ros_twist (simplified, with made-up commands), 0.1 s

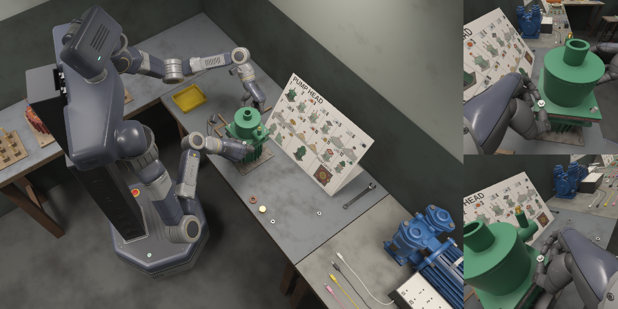R 458 -117 171, 58 46 -67, 63 -78 0, 6, tips 17 32 104, 19 63 106, 7 44 68, -10 41 60, -22 40 55. L 519 5 171, -43 -38 -82, -66 75 0, 10, tips 18 -29 106, 18 -65 108, 7 -43 74, -10 -41 66, -21 -40 59. Base. Camera 186 -903 1466, 14 50 -86, 95 -31 -3

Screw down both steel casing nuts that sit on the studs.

right_twist: {linear: {x: 0.006, y: 0.000, z: 0.001}, angular: {x: 0.01, y: 0.00, z: 0.60}}
right_gripper: {position: 0.007}
right_thumb: {thumb_x: -0.010, thumb_y: 0.001, thumb_z: 0.002}
right_index: {index_x: 0.000, index_y: 0.000, index_z: 0.000}
right_middle: {middle_x: 0.000, middle_y: 0.000, middle_z: 0.000}
right_ring: {ring_x: 0.000, ring_y: 0.000, ring_z: 0.000}
right_little: {little_x: 0.000, little_y: 0.000, little_z: 0.000}
left_twist: {linear: {x: -0.006, y: 0.002, z: 0.000}, angular: {x: 0.00, y: -0.01, z: 0.72}}
left_gripper: {position: 0.011}
left_thumb: {thumb_x: 0.000, thumb_y: 0.000, thumb_z: 0.000}
left_index: {index_x: 0.000, index_y: 0.000, index_z: 0.000}
left_middle: {middle_x: 0.000, middle_y: 0.000, middle_z: 0.000}
left_ring: {ring_x: 0.000, ring_y: 0.000, ring_z: 0.000}
left_little: {little_x: 0.000, little_y: 0.000, little_z: 0.000}
cmd_vel: {linear: {x: 0.000, y: 0.000}, angular: {z: 0.00}}
